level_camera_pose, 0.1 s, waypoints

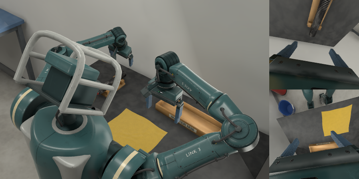R 104 728 754, 0 100 0, -78 0 63, 110. L -65 885 1322, 4 92 40, -84 -19 51, 110. Base. Camera 1050, 0 64 77, 100 -1 0
R526682439500600500422500563110 L484721581504592540416481551110 B500500500

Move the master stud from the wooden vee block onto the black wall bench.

L476728577498598517419489558110
